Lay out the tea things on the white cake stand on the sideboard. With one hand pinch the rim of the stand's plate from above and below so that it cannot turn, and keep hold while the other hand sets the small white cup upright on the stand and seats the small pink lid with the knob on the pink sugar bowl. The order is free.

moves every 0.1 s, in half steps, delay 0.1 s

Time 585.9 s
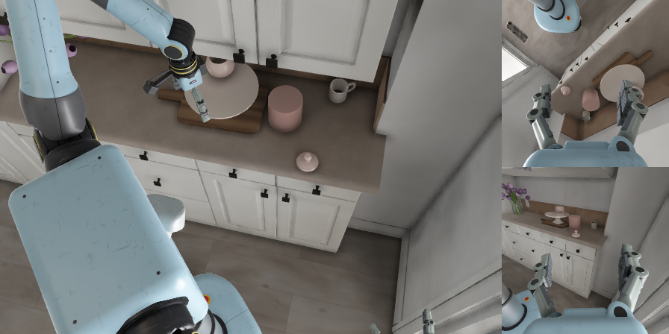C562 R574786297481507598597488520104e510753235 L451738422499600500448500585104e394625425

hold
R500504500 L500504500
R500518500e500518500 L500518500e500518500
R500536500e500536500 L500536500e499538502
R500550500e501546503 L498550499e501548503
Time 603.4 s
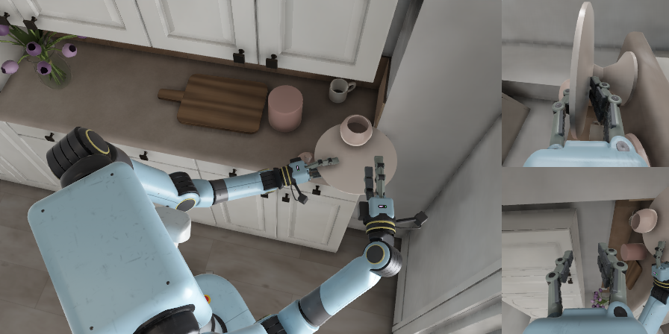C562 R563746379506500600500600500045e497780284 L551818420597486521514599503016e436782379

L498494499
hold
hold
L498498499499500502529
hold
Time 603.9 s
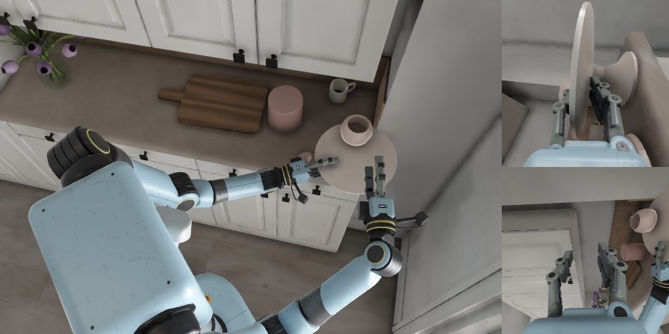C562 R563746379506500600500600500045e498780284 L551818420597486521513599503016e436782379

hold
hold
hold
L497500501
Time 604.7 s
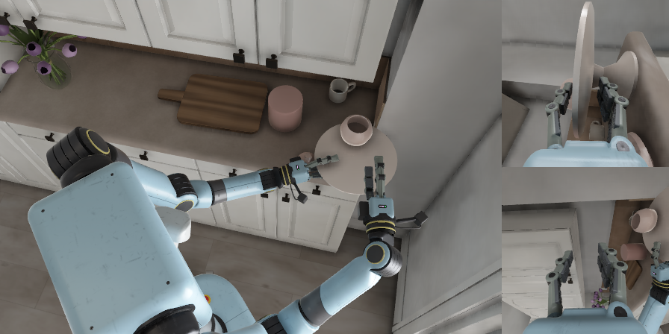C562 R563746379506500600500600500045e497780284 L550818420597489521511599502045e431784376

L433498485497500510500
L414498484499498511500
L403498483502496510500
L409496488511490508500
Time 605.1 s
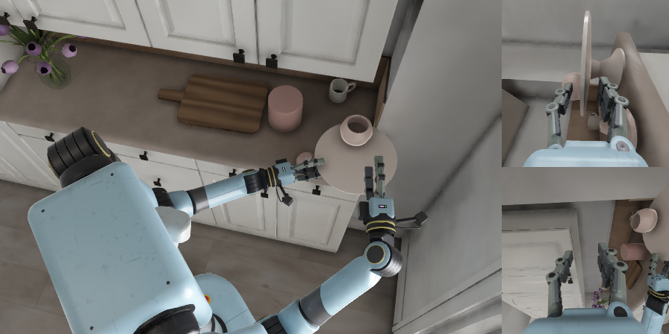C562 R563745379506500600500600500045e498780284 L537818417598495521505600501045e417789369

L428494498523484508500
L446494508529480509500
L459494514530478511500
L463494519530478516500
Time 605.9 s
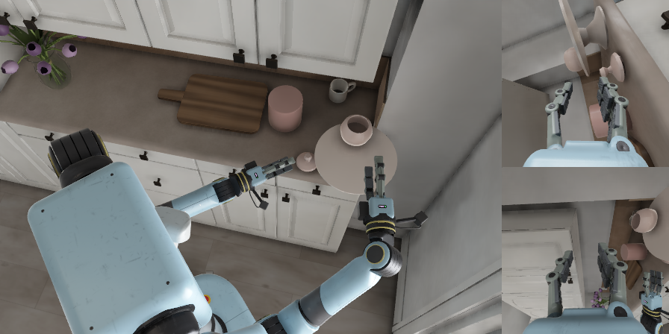C562 R563745379506500600500600500045e498780284 L514816421590503544481593532045e397790357

L485492524520488531500
L492490523519494533500
L497486519516498533500
L504484514514506534500
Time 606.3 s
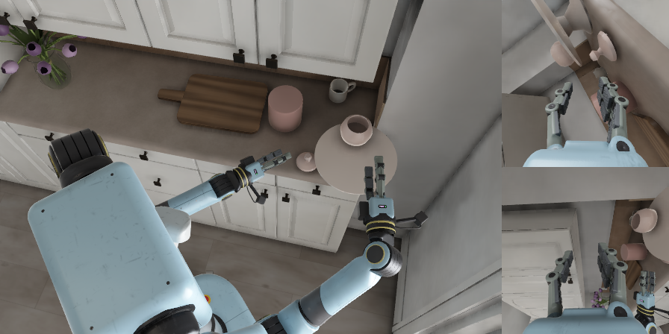C562 R563745379506500600500600500045e497780284 L511815426584515553459581543045e395790355

L509484509513512536500
L512484504513518536500
L514486499514522534500
L518490496513524532500
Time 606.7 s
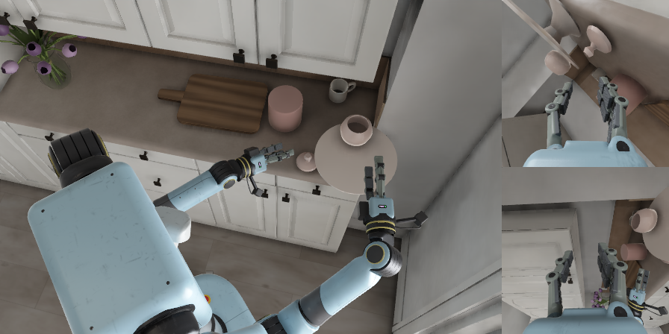C562 R563745379506500600500600500045e497780284 L512812428582531548444563553045e397791358

L521494495513526532500
L519496499514528530500
L518500500514528530500
L516502504514528530500
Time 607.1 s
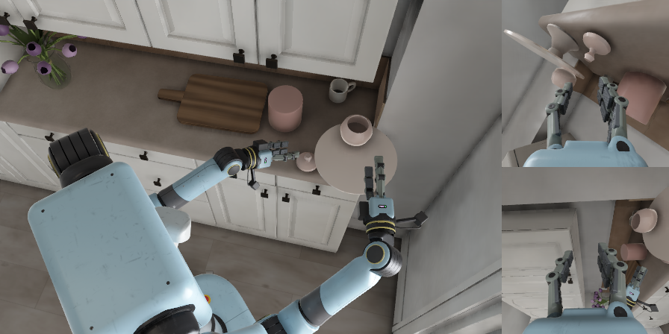C562 R563745379506500600500600500045e497780284 L516810427581546537443544570045e402791364

L515502506513528532500
L510500507514528530500
L506494506514528530500
L504492502515528528500
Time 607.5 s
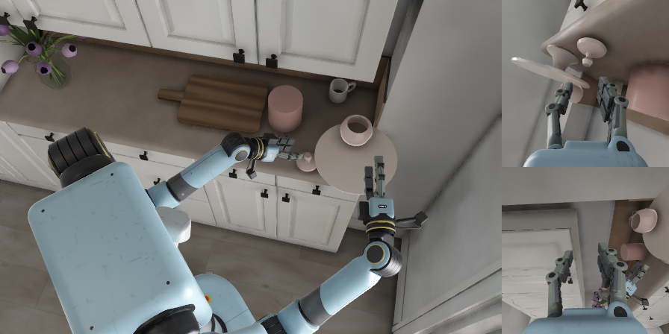C562 R563745379506500600500600500045e497780284 L519811428576560526452524584045e408790372

L504488500513528527500
L504492500511528526500
L504498500510526523500
L507512499509520518500
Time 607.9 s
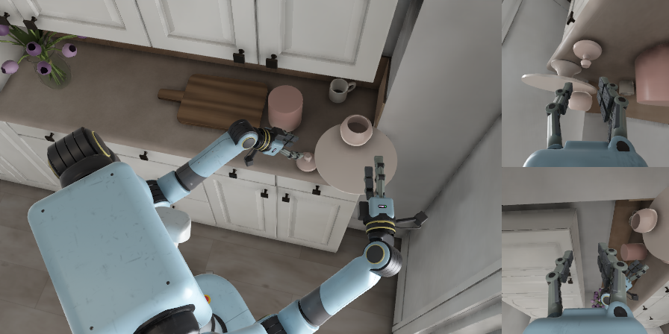C562 R563745379506500600500600500045e497780284 L520809428567572518467507594045e415789378

L513522500505514512500
L512520499503508506500
hold
L500500500
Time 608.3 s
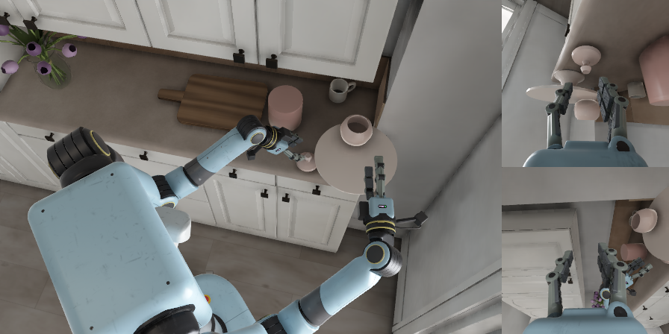C562 R563745379506500600500600500045e497780284 L522813428561578514478500597045e421787380

hold
hold
L510516503
L520532509499500497500
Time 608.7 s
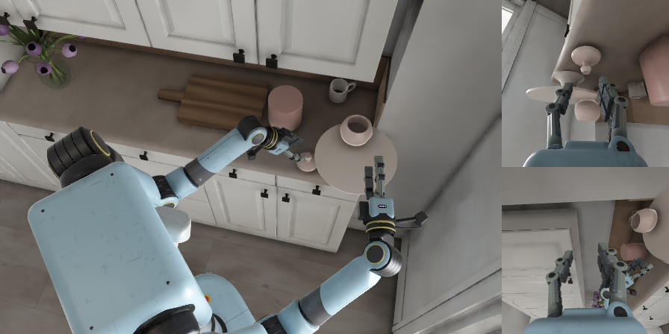C562 R563745379506500600500600500045e497780284 L522813429562577515477500597045e421787380

L527546510
L528550508
L525542504
L519530503
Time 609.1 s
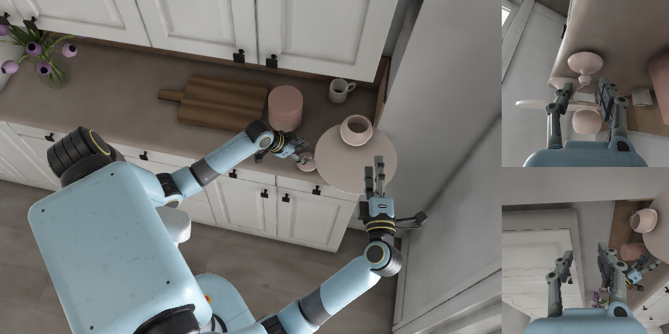C562 R563745379507500600500600500045e497780284 L528823430562577514478500597045e424786381

L508516502
hold
hold
L498498499500498500460
L498500499500500500460
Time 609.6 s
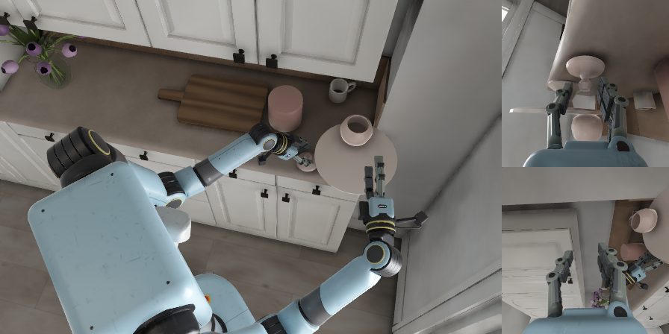C562 R563745379506500600500600500045e497780284 L530826431562577514477500597045e426785381

L500500500500500500460
L500500500500500500460
L500498500
hold
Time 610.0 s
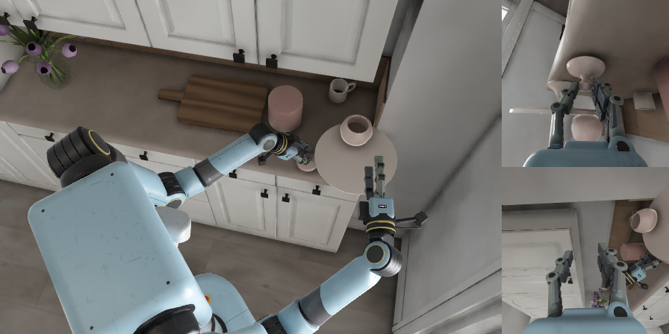C562 R563745379506500600500600500045e497780284 L530826431562577514477500597025e426785381

L498498499
L496492500
L491480500
L482472500
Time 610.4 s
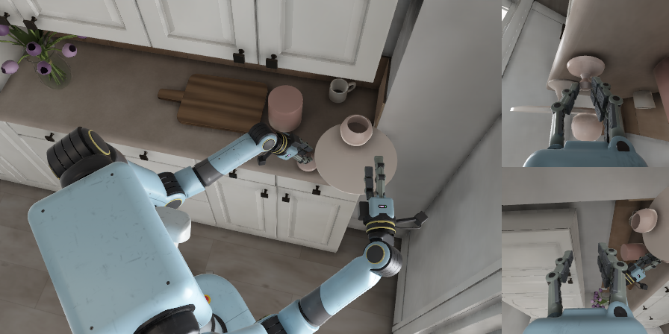C562 R563745379506500600500600500045e497780284 L530824431563577514477500597005e425786381

L475466500
L478474499
hold
hold
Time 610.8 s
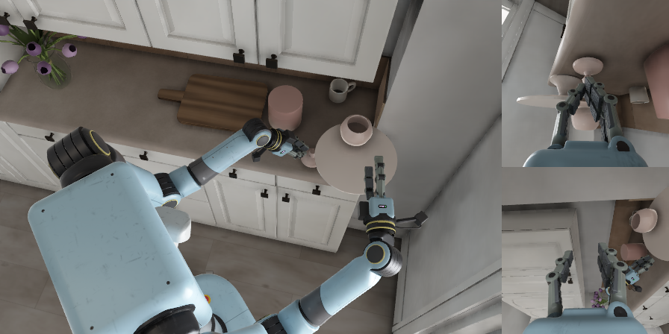C562 R563745379506500600500600500045e498780284 L525819431562577515477500597000e422787381

hold
hold
L498500504500508500539
L498502508500518500500
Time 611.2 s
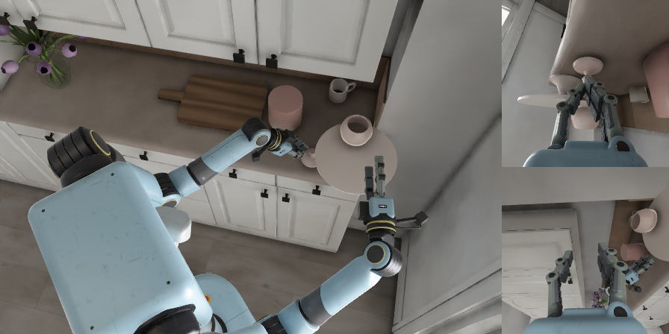C562 R563745379506500600500600500045e497780284 L525819431562577514478500597000e422786382

L500502513500524500500
L503502515501526498500
L501502514500524500500
L502502510500520500500
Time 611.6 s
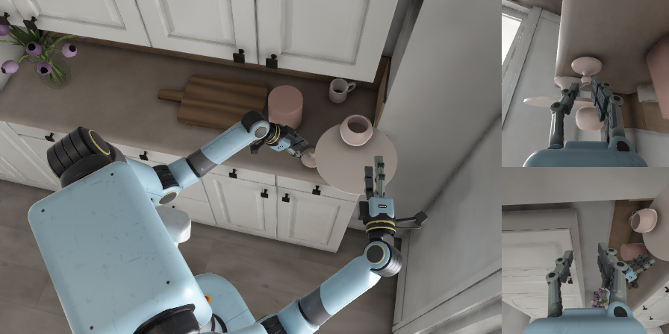C562 R563745379506500600500600500045e497780284 L526820433564577504495500600038e422785390

L502500505
hold
L500498500
hold
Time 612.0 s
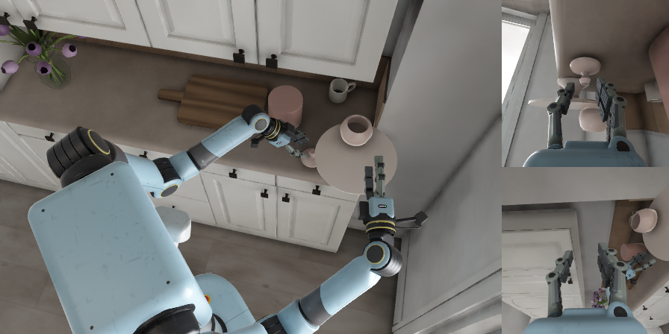C562 R563745379506500600500600500045e497780284 L526820435564577499501500600039e422784392

hold
L512508499
L525518500500502500500
L534524500
L534526500
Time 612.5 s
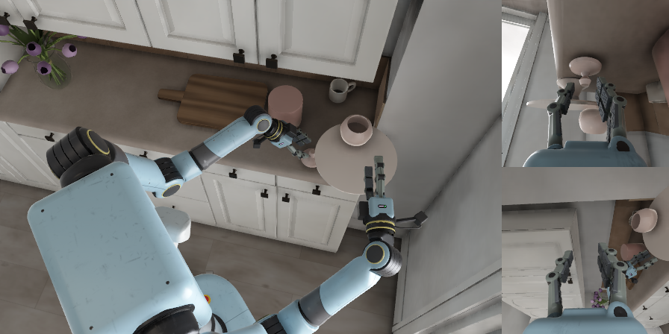C562 R563745379506500600500600500045e497780284 L529822435564577499502500600039e425783392

L528522499
L517514498
L508506497
hold
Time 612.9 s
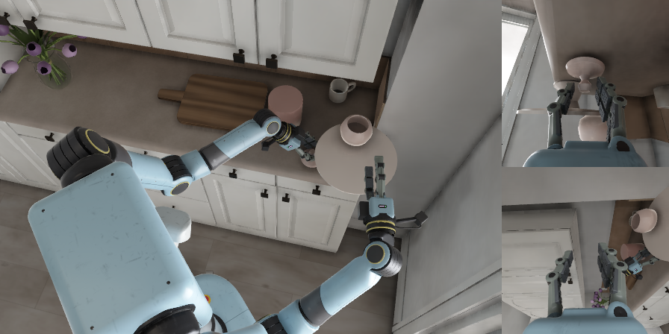C562 R563745379506500600500600500045e497780284 L535827435564577499502500600039e431781392

hold
L498500499500500500480
hold
hold
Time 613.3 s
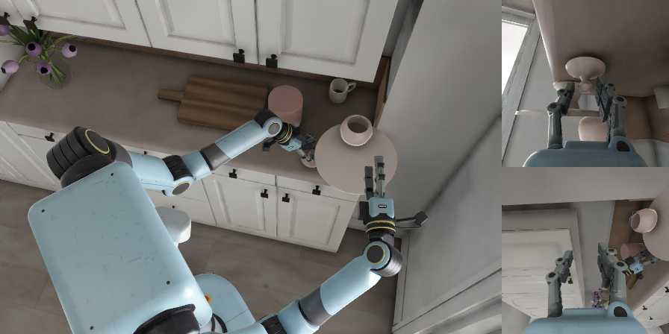C562 R563745379506500600500600500045e497780284 L535827435564577499502500600036e431781392

L500498500
hold
hold
L498498499
L491490500
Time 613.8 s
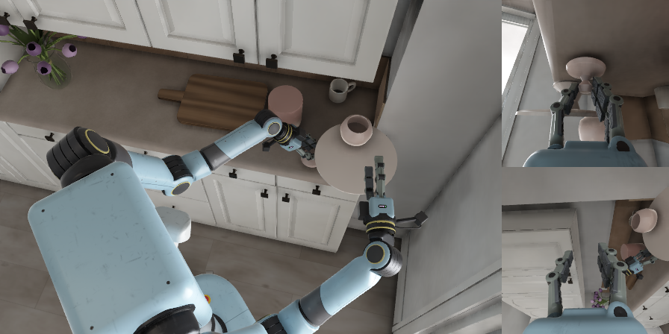C562 R563745379506500600500600500045e497780284 L535827435564577499502500600024e431781392

L481482501
L470474502
L462470500
L463470501
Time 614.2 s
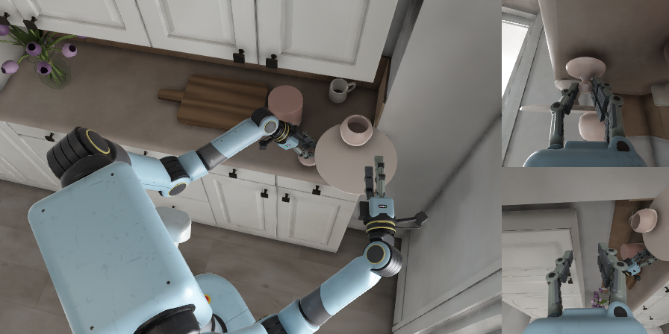C562 R563745379506500600500600500045e498780284 L531824435564577499502500600024e427782392

L468476501
L481486501
hold
hold
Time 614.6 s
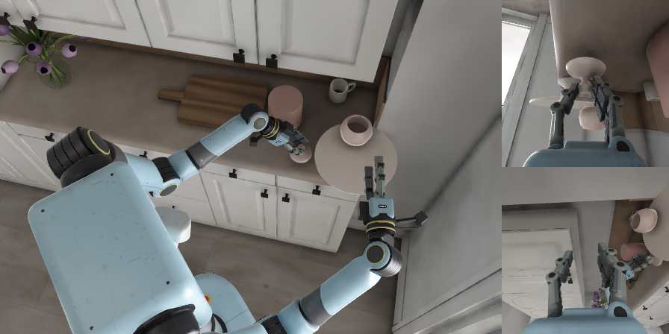C562 R563745379506500600500600500045e498780284 L525819435564577499502500600024e421784392

hold
L493482501501496498500
L483464502501490498500
L477458506501484498500
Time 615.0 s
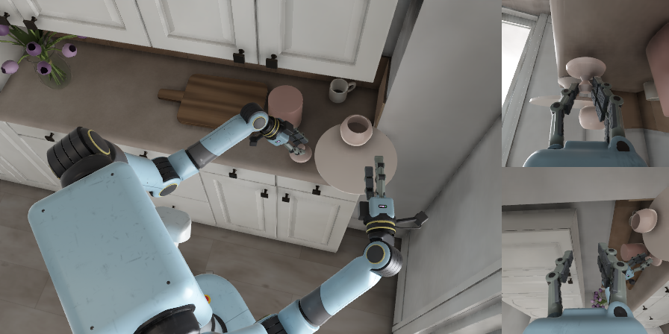C562 R563745379506500600500600500045e498780284 L524816435565576500500500600024e420784392

L478460511501476498500
L496448516501470498500
L516432517503466499500
L535420516504466497500
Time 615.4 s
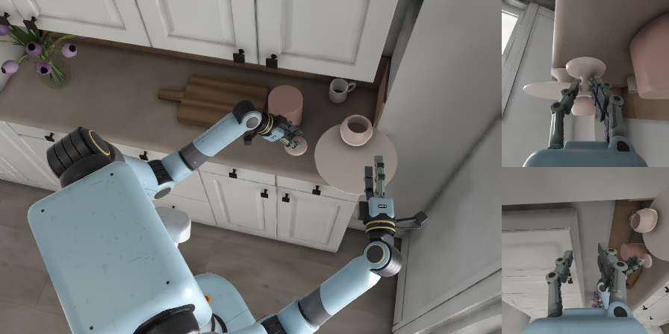C562 R563745379506500600500600500045e498780284 L521808437565576510485499599024e418785391

L547420514504466493500
L557426512503466490500
L565436510505464491500
L578448507503464495500
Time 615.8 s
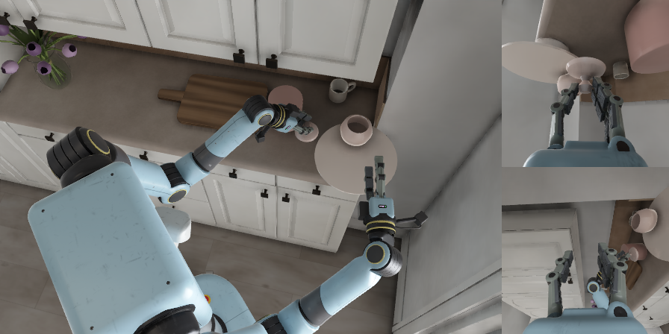C562 R563745379506500600500600500045e497780284 L530793440563573527461499592024e431782386

L588460501500464500500
L593470499496468503500
L590478498494470506500
L576484497494476508500
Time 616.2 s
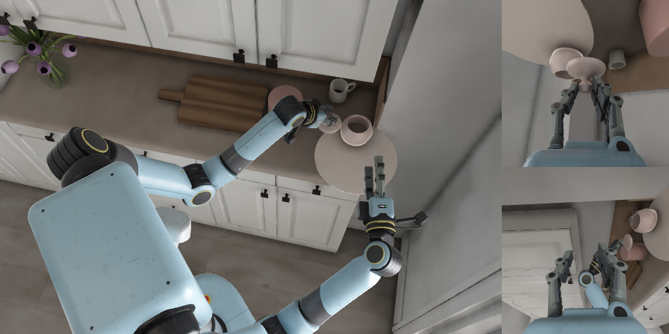C562 R563745379507500600500600500045e497780284 L547784442555573542439500579024e451772381

L561488496494480506500
L533494497
L511496497
hold
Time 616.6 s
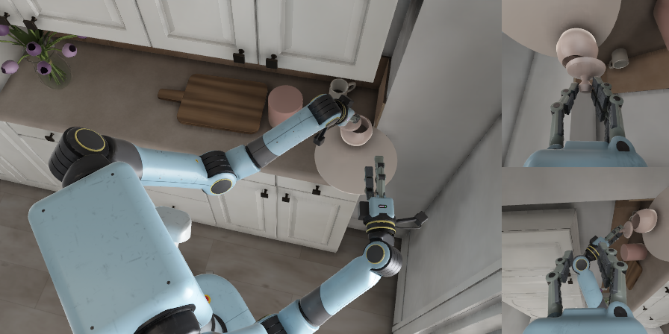C562 R563745379507500600500600500045e497780284 L560782441545576546428500570024e464759383

hold
L500500500
R500500500
R498504499
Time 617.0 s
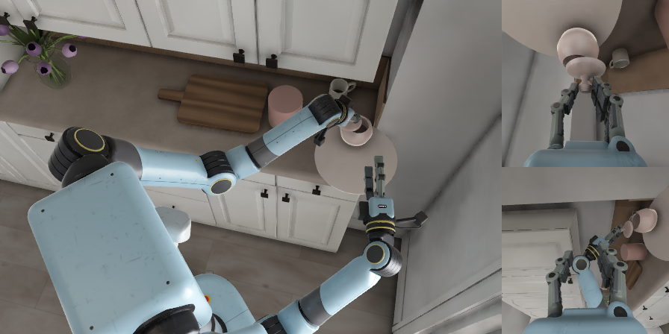C562 R563745379506500600500600500045e497780284 L560782441545576546429500570024e464760383

R498506499e500508500 Le504504502
R498510499e502514501 Le504510502
R500514500e502518501 L501498498e506512501
R500516500e500518500 Le506510501
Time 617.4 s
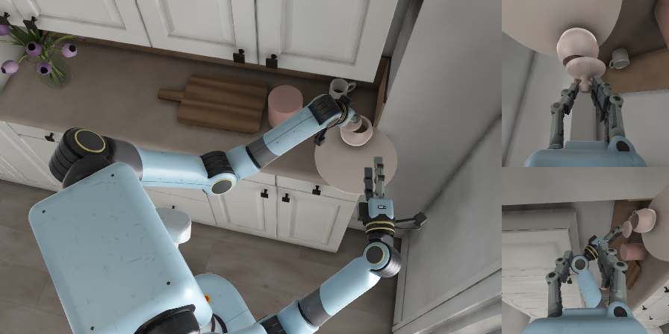C562 R563747379506500600500600500045e497782284 L560782441545576546429500570024e464761383

R498518499e500520500 Le505512503
R498522499e500524500 Le505516503
R498526499e500528500 Le507518504
R500528500e498524499 Le506514501
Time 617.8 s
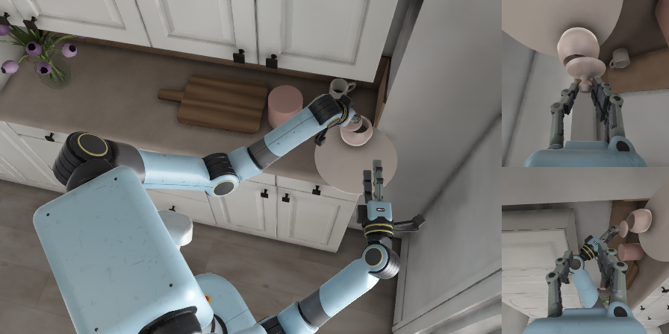C562 R563751379506500600500600500045e497786284 L560782441545576546429500570024e465763383

R500530500e502534501 L500496500500498500500e509520505
R498536499e504544502 Le512528507
R500534500e504544502 Le512528507
R498536499e502542501 Le512526507
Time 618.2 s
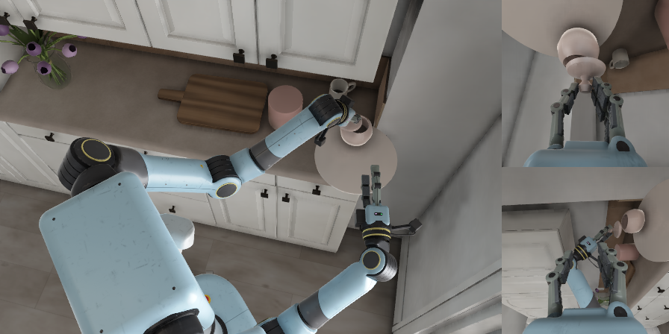C562 R563759379506500600500600500045e498795284 L560782441545577546428500570024e467769384

R498540499e500542500 L500496500e512524507
R498540499e500542500 Le512524507
R500544500e500544500 Le512526507
R500544500e500544500 L500498500e512526507
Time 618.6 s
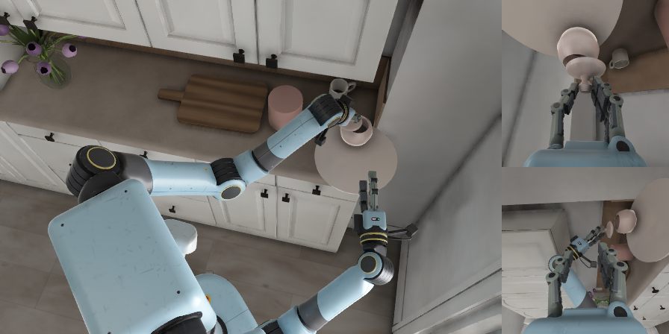C562 R563768379506500600500600500045e498804284 L560782441545576546428500570024e470775385

R500546500e500544500 Le512524507
R498546499e498544499 Le511522508
R498546499e498544499 Le511522508
R498546499e498544499 L500498500e511522508
